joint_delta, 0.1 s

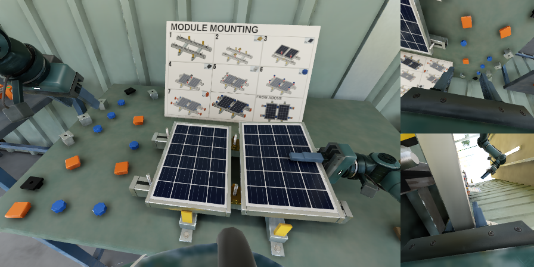R joints 29 50 -38 81 147 -76 -6, 449 -183 125, -3 100 -2, 0 2 100, 25. L joints 71 81 -50 124 78 -86 41, 441 351 261, 51 0 -86, -1 100 0, 60. Torso joints 394. Base. Head 8 43. Camera 112 12 508, 72 11 -68, 15 -99 0

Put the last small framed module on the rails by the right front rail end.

R494492502491501496491476 L498502499502500503500500 T501 B500500500
